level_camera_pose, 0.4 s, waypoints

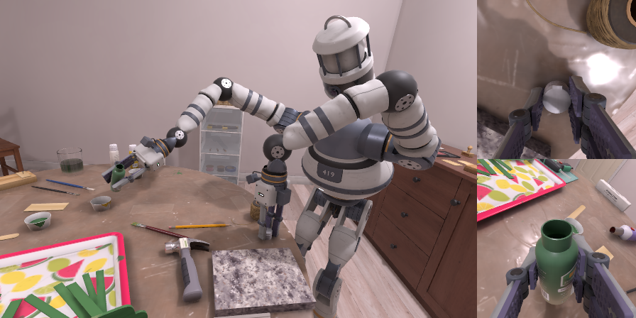R -337 313 636, -63 43 -65, -77 -43 47, 30. L 105 390 549, 0 100 0, 73 0 69, 26. Camera 413, 2 33 94, 100 -7 0
R416578409437543435423457547030 L526598387500600500573500569026

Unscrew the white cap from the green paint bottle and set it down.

R396579412436542436429435528000 L526598387501600500573500568000
